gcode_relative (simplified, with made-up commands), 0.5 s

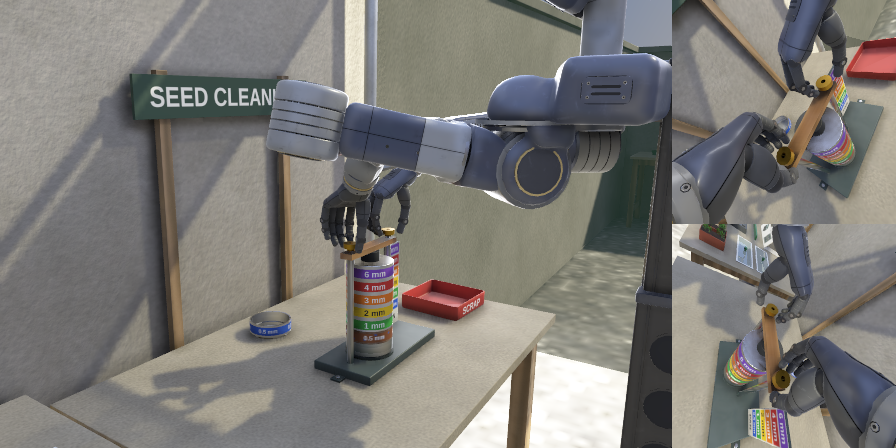R 450 -88 280, 0 -1 -100, 54 84 -1, 38, tips 15 20 124, 21 73 125, 4 73 125, -13 74 122, -28 75 109. L 450 60 279, 0 0 -100, -84 55 0, 39, tips 15 -20 124, 21 -74 126, 4 -74 125, -13 -74 122, -28 -76 109. Base. Camera -150 999 561, 55 -81 -21, -83 -56 0

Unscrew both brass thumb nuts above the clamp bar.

T1 G91 G1 X0.6 Y-0.2 Z-0.1 A-0.3 B0.3 C-39.7 S37.6
T2 G91 G1 X0.2 Y0.7 Z0.5 A0.0 B-0.3 C-39.6 S37.7
T2 M100 (thumb) -0.2 -1.2 0.0
